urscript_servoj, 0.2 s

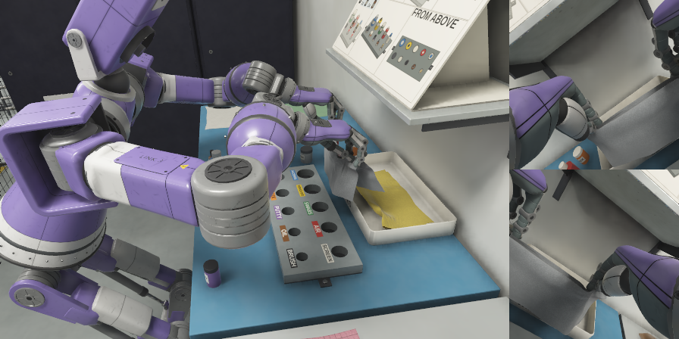R joints 123 43 -93 123 -150 80 -94, 576 -85 178, 39 1 -92, 92 2 39, 0, tips 9 63 118, 22 55 124, 4 75 124, -13 65 122. L joints 94 36 -57 120 23 -85 59, 591 76 184, 39 -4 -92, -91 10 -39, 0, tips 7 -46 121, 19 -47 125, 4 -61 124, -12 -51 122. Torso joints 357. Base. Camera 338 -757 597, 5 85 -52, 99 -11 -8
servoj([2.1491, 0.7436, -1.6154, 2.1477, -2.6109, 1.3902, -1.6398]) # right
rq_move(255) # right
set_thumb([0.009, 0.063, 0.118]) # right
set_index([0.022, 0.055, 0.124]) # right
set_middle([0.004, 0.075, 0.124]) # right
set_ring([-0.013, 0.065, 0.122]) # right
servoj([1.6386, 0.6337, -0.9958, 2.0914, 0.4072, -1.4776, 1.0227]) # left
rq_move(255) # left
set_thumb([0.007, -0.046, 0.121]) # left
set_index([0.019, -0.047, 0.125]) # left
set_middle([0.004, -0.061, 0.124]) # left
set_ring([-0.012, -0.051, 0.122]) # left
set_torso([0.357])
set_base([0.000, 0.000, 0.0000])

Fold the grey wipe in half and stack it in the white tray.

servoj([2.1385, 0.7199, -1.6195, 2.0491, -2.6221, 1.3206, -1.6670]) # right
set_thumb([0.018, 0.075, 0.112]) # right
set_index([0.021, 0.045, 0.120]) # right
set_middle([0.004, 0.072, 0.124]) # right
servoj([1.6487, 0.6089, -1.0017, 1.9893, 0.4014, -1.4038, 0.9919]) # left
set_thumb([0.017, -0.059, 0.115]) # left
set_index([0.019, -0.034, 0.119]) # left
set_middle([0.004, -0.061, 0.123]) # left
set_ring([-0.012, -0.050, 0.122]) # left
